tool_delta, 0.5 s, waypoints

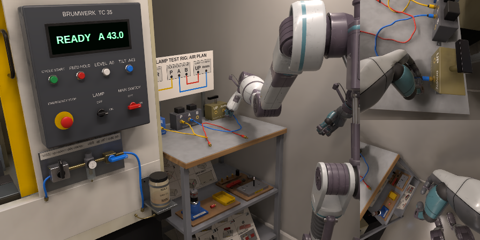R 610 555 1494, -76 66 1, 47 54 69, 15, tips 24 33 133, 26 83 135, 8 55 93. L 278 604 2071, -11 75 66, 47 -54 69, 0, tips 24 -45 134, 27 -70 136, 9 -54 93. Base. Camera 645, -2 29 96, 100 5 0

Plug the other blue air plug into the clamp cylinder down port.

R500500500500500500501t500500500i500500501m500500500 L514505513500500500501t503478487i504521487m500500494 B500500500
